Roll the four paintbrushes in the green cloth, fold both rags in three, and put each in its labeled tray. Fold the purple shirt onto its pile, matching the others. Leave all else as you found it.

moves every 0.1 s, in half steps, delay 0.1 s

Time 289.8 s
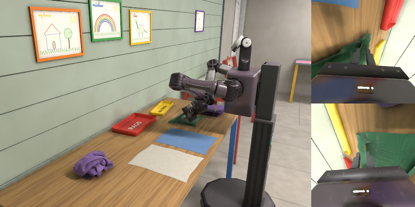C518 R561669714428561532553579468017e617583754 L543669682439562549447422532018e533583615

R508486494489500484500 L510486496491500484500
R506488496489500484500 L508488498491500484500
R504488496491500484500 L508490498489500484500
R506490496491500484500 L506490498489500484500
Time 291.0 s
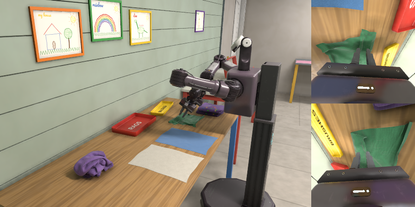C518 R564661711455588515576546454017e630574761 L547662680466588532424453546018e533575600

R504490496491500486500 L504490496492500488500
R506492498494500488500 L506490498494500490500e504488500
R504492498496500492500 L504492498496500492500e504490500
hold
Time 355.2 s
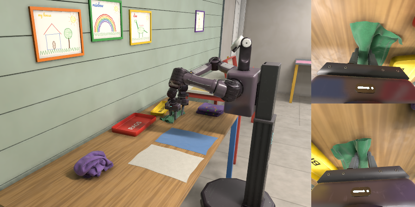C518 R548676723492599487586500449026e620578756 L534676699508599514415499552026e536577621

R502500498
R502500498500500500508
R502500500500500500508 L502498500
hold
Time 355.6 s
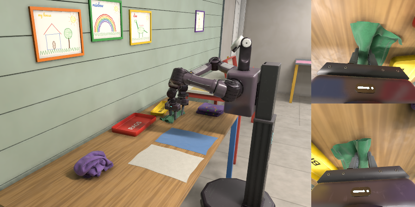C518 R548676723492599487586500448026e620579756 L534676699508599514415500552026e536577621

hold
R502500498502500500508 L502500498500500500508
R502500498502500500508
R502500498500500500500
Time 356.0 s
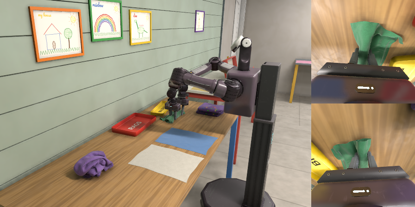C518 R548676723492599487586500448025e620578756 L534676699508599514415500552025e536577621

hold
hold
hold
hold
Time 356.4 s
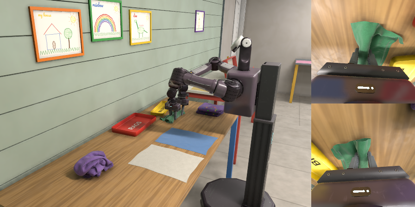C518 R548676723492599487586500448025e620578756 L534676699508599514415500552025e536577621

R502496498 L502494498
R502490498 L502490498
R502486500 L500486500
R502486500 L500486500
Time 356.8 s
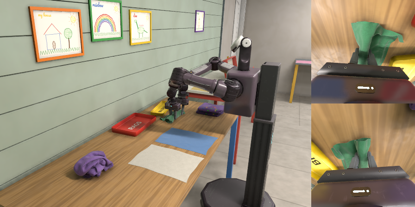C518 R548675723492599487586500448024e620578756 L534674699508599514415500552024e536576621

R500486498 L502486498500500500497
R500488498500500500497 L502488498500500500496
R502492498500500500496 L502492498500500500508
R502496498500500500508
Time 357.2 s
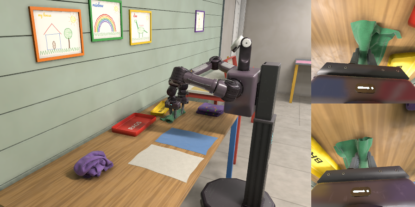C518 R548672723492599487586500448023e620577756 L534672699508599514415500552019e536575620

L502498500500500500497
R500498500500500500497
hold
R502500498
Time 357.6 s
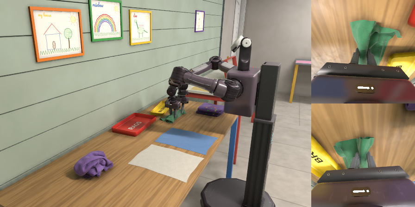C518 R548672723492599487586500448021e620577756 L534672699508599514415500552021e536575620

hold
R502498498500500500497 L502500498500500500497
Le502498506
hold
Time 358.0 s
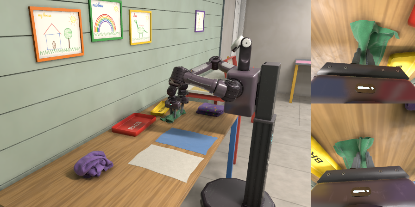C518 R548672723492599487586500448015e620577756 L534672699508599514415500552015e536575620

hold
R502500498
hold
hold
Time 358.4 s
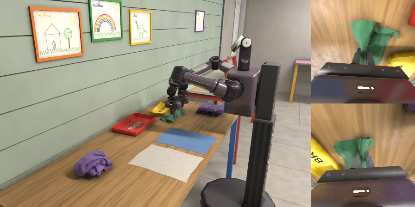C518 R548672723492599487586500448015e620577756 L534672699508599513415500552015e536574620

hold
hold
hold
hold
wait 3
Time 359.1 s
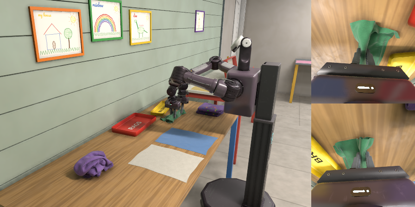C518 R548672723492599487586500448015e620577756 L534672699508599513415500552015e536574620

hold
hold
hold
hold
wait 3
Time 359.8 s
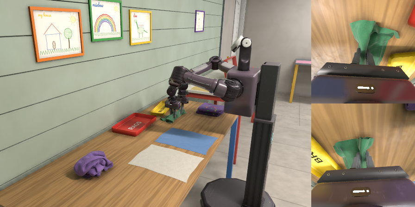C518 R548672723492599487586500448015e620577756 L534672699508599513415500552015e536574620

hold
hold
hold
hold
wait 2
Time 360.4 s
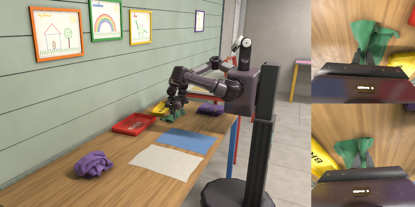C518 R548672723492599487586500448015e620577756 L534672699508599513415500552015e536574620

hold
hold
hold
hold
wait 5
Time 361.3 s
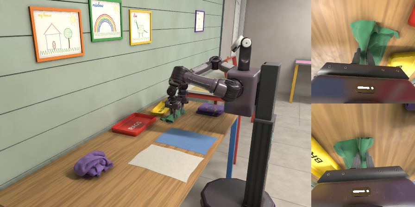C518 R548672723492599487586500448015e620577756 L534672699508599513415500552015e536574620

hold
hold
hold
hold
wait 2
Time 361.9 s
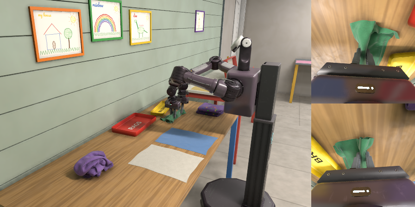C518 R548672723492599487586500448015e620577756 L534672699508599513415500552015e536574620

R504490498e502488498 L504490496
R508480496e504486498 L508480494
R512472494e508488502 L512472494
R514466491e508486502 L514468491
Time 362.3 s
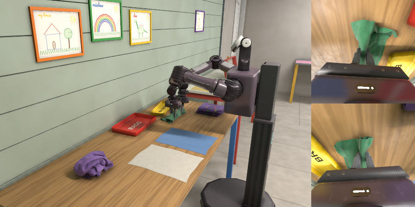C518 R549670723492599487586500448015e621575755 L534670699508599514415500552015e536573619

R512464494 L512464492500498500500
R512466494 L512466492
R512468492 L512468492
R512472494 L510470494
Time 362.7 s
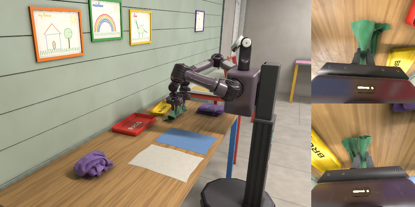C518 R551663722492599487586500448015e624571756 L537663697508599514414500551015e537570617

R510478496 L508476494
R508482496 L508482496
hold
R502496498 L502496498
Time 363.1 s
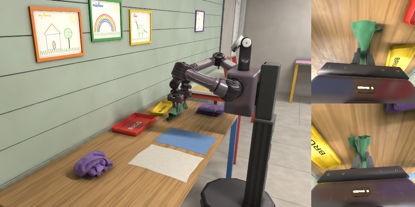C518 R553658721492599487586500448015e626569757 L539658697508599514414500551015e537567615

hold
hold
hold
hold
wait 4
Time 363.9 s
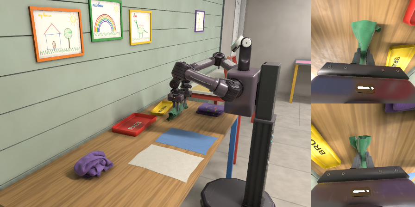C518 R553658720492599487586500448015e626569757 L539658697508599513414500551015e537567615

hold
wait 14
R508496496498500496500 L506498496498500496500
R512496492494500490500 L512496492494500490500
R516496489491500486500 L516496489491500486500
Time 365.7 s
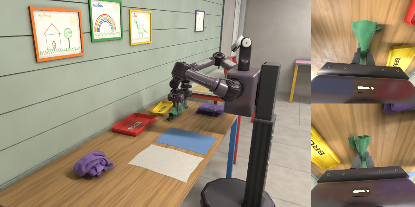C518 R554657720494599485586497448015e626569757 L539657696511599512414503552015e537567615

R520496487489500482500 L520496487489500482500
R520494487487500482500 L520494487489500482500
R520494487487500482500 L520494487489500482500
R522494487489500480500e479496483 L522494487487500480500e509500526
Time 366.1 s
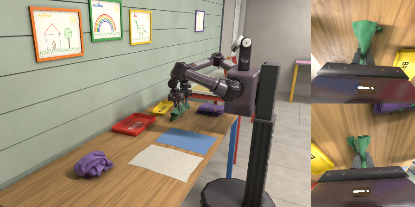C518 R558657718507597477584482449015e623570755 L543657694523597505416518551015e538568618

R522494487489500480500e477488477 L522494487487500480500
R520494487487500480500e477486477 L520494487489500482500
R520496487487500480500 L520496487489500482500
R520498487489500482500 L520500487487500480500
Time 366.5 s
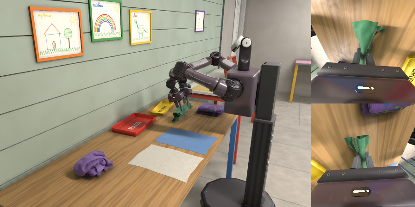C518 R562656715521593469580465452015e620568751 L547656691537593496420534549015e539568622

R518502487489500482500e473500477 L518502487487500480500e513504534
R518502489489500480500e471494469 L518502489489500480500e515498533
R518500489489500480500e471498469 L518500489489500482500e515500535
R520500487487500482500 L520500487487500482500
